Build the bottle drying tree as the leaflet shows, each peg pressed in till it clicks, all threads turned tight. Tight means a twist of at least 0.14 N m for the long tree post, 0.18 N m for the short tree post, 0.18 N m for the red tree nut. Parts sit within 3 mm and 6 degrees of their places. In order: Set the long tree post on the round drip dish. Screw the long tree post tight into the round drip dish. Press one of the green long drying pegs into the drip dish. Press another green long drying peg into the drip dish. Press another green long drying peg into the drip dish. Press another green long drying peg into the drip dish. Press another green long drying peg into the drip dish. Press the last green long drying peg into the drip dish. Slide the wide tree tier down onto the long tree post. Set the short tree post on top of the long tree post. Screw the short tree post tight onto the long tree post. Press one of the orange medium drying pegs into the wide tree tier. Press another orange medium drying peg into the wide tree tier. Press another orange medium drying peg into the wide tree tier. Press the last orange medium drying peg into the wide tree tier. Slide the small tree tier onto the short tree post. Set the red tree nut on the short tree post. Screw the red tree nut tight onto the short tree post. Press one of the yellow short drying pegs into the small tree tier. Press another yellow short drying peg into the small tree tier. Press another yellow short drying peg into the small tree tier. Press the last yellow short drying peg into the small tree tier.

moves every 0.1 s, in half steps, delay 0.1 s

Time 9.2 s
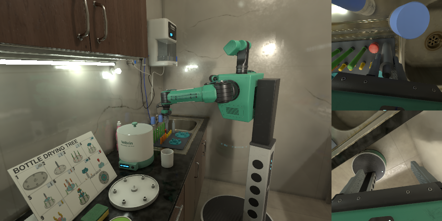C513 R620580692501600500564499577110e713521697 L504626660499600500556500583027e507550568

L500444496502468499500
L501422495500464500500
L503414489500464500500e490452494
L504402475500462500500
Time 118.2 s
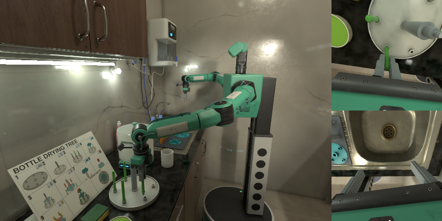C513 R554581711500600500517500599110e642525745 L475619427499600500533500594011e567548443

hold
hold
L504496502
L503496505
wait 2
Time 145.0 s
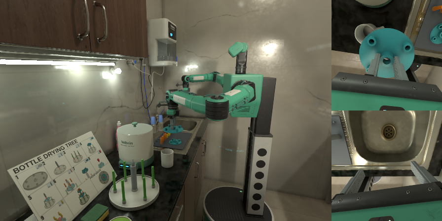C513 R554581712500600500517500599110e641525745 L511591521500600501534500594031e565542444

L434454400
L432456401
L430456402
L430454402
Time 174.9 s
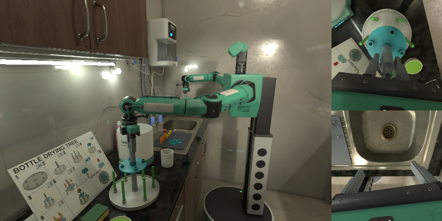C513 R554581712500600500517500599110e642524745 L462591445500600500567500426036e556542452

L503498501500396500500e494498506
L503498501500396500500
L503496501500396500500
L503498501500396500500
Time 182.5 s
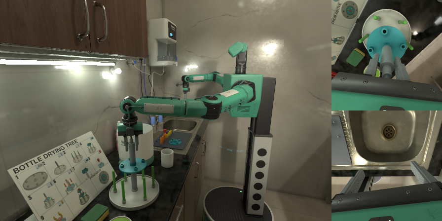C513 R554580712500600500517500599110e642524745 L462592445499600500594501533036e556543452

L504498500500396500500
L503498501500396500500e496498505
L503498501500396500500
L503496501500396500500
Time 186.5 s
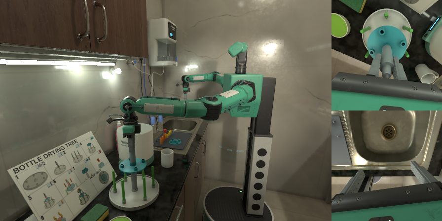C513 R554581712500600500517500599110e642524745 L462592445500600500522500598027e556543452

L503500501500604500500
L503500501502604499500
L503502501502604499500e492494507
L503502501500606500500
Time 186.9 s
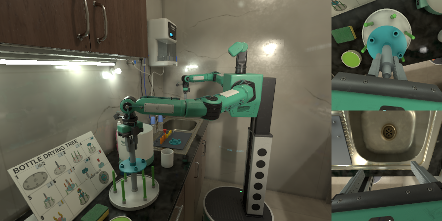C513 R554581712500600500517500599110e642524745 L462592445500600500584500554027e556543452

L503502501502606499500
L503502501502604499500
L503502501502604499500
L503502501502606499500e497496507
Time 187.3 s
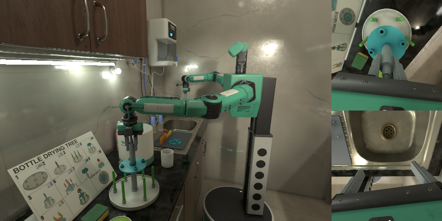C513 R554581712500600500517500599110e641524745 L462592445499600500598501479027e556543452

L503502501500606500500
L503502501502604499500
L503502501502588499500
L503502501500548500500
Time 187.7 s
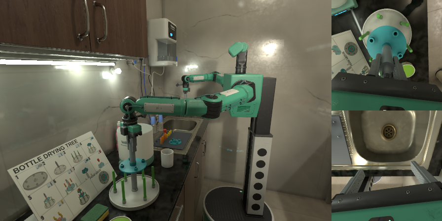C513 R554581712500600500517500599110e641524745 L462592445499600500556500417027e556542452

hold
L503500501502502499500
hold
hold
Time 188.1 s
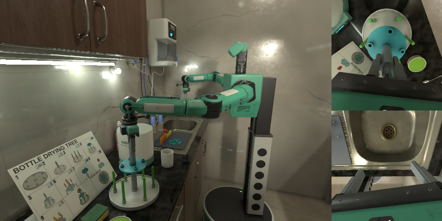C513 R554581712500600500517500599110e641524745 L462592445499600500544500410027e556542452

L503500501500498500510
L503500501500498500509
L503500501
L503498501502500499500
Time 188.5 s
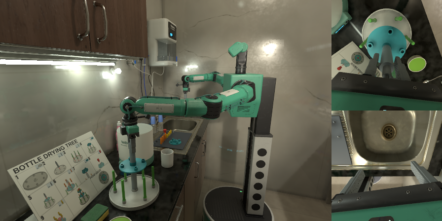C513 R554581712500600500517500599110e642524745 L462592445499600500544500410036e556542452

L503498501502484499500
L503496501500444500500
L503496501500410500500e496498505
L504496500500396500500
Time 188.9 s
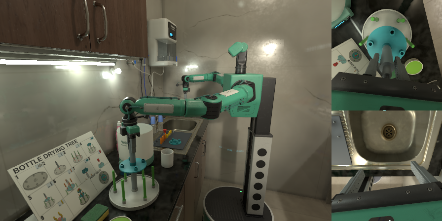C513 R554581712500600500517500599110e642524745 L462592445500600501567501426036e556542452

L503496501500394500500
L503498501500394500500
L503498501499396498500e495496508
L503498501499396498500
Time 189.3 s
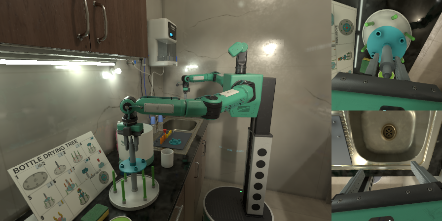C513 R554581712500600500517500599110e642524745 L462592445499600501600501495036e556543452

L503498501500394500500
L503498501500394500500
L504498500500394500500
L503498501500396500500
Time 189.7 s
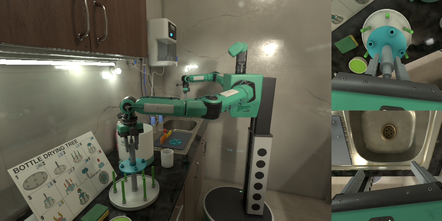C513 R554581712500600500517500599110e642524745 L462592445499600500574500568036e556544452

L503498501500396500500e494500506
L503498501500394500500
L503496501500394500500
L503498501500396500500
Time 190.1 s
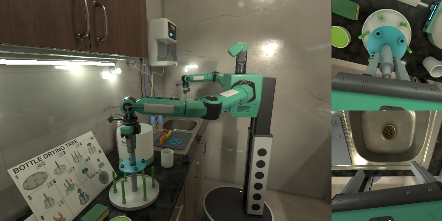C513 R554581712500600500517500599110e642524745 L462592445499600500504500600036e556544452

L503498501500396500500e490498506
L504498500500394500500
L503498498500394500500
L503498501500396500500
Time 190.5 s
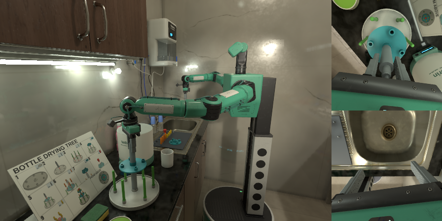C513 R554581712500600500517500599110e642524745 L462592445499600500432500573036e556544452

L503498501500396500500
L503498501500394500500e494500506
L503498501500394500500
L503496501500396500500
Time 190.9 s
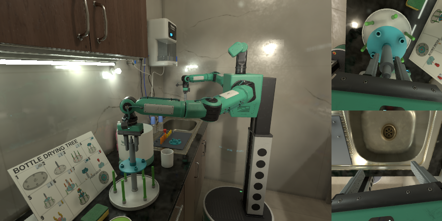C513 R554581712500600500517500599110e642525745 L462592445500600500400500504036e556545453

L503498501500396500500
L503498501500394500500e494498506
L504498500500410500500
L503498498500452500500
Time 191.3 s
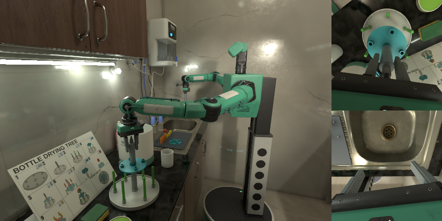C513 R554580712500600500517500599110e642524745 L462592445500600501426500433036e555545453

L503498501500486500500
hold
L503498501498500501464
hold
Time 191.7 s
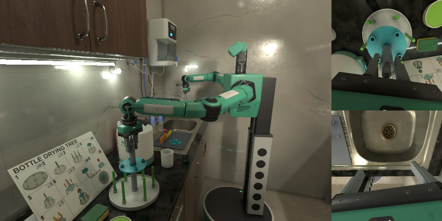C513 R554581712500600500517500599110e642524745 L462592445500600501436500423035e555545453

hold
hold
L504498500500516500500
L504500500500556500500
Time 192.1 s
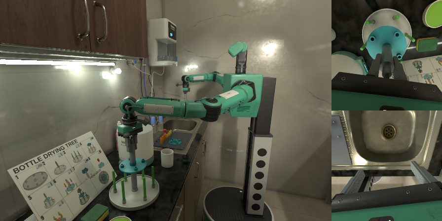C513 R554581712500600500517500599110e642524745 L462592445500600500435500424027e556545453

L503500501500590500500
L503500501500602500500
L502500499500604500500
L502500499501604502500e497494502
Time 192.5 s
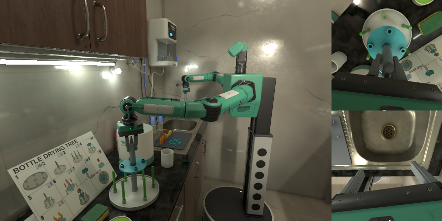C513 R554581712500600500517500599110e642524745 L462592445500600500402500479027e555546453

L502500499501604502500
L502500499500604500500
L502500499500602500500
L502500499501602502500
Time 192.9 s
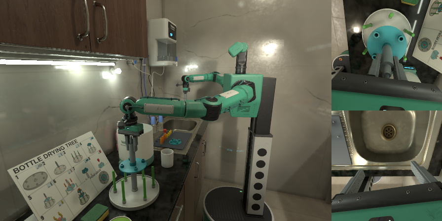C513 R554581712500600500517500599110e641524745 L462592445500600500416500554027e556545453

L502500499501604502500e497494502
L502500499500604500500
L502500499502604499500
L501502502502604499500
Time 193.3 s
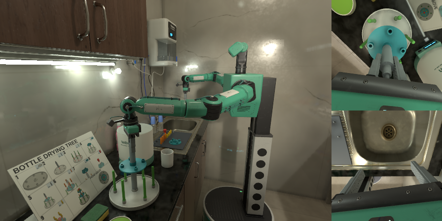C513 R554581712500600500517500599110e641524745 L462592445500600500477500597027e556544452

L501502502500604500500
L503504501502604499500e496494505
L503504501502604499500
L501506502502604499500
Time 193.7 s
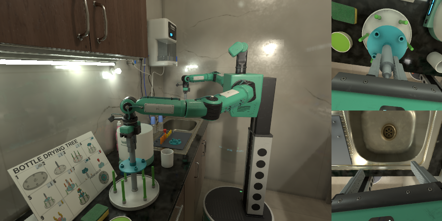C513 R554581712500600500517500599110e641524745 L462592444499600500552500585027e556543452

L501506502502604499500
L501508502500604500500
L501510502500604500500
L503510501502604499500e496496505
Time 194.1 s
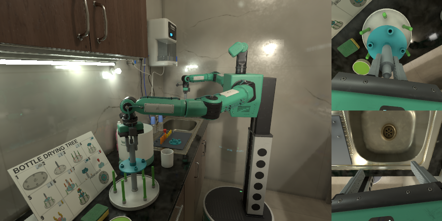C513 R554581712500600500517500599110e641524745 L462592444499600500597501524027e556543452

L503512501502604499500
L504512502500604500500
L504514502500588500500
L503514501502548499500
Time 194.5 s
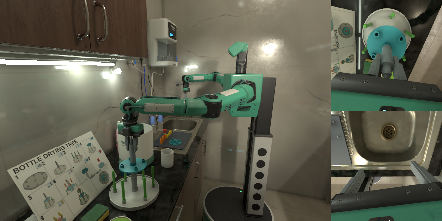C513 R554581712500600500517500599110e641524745 L462592444499600500587501451027e556542452

hold
hold
hold
L501500497500500500500
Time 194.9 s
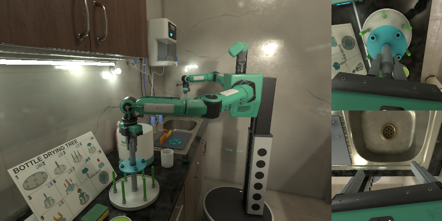C513 R554581712500600500517500599110e641524745 L462592444499600500581501441027e556542452

hold
hold
hold
hold
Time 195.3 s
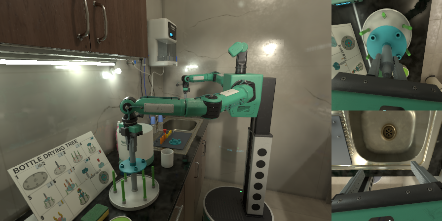C513 R554581712500600500517500599110e641524745 L462592444499600500580501441027e556542452

L502498499500500500500
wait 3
L502498499500500500513
hold
L503498501
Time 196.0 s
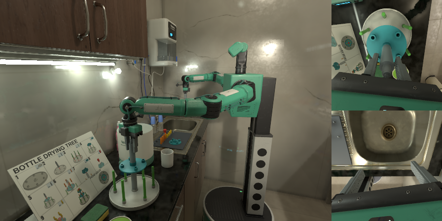C513 R554581712500600500517500599110e642524745 L462592444500600500580501441040e556542452

L504484502500490500500
L505464504500476500500
L505438504500468500500
L505420504500466500500
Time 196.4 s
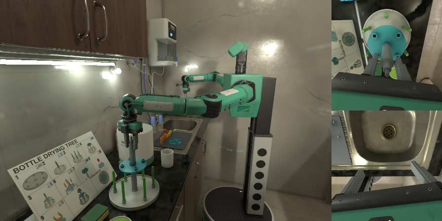C513 R554581711500600500517500599110e642524745 L462585444500600500588501453040e556540452

L518430527500464500500
L537460562500464500486
L553494589500464500500
L562520605500464500500e536516467
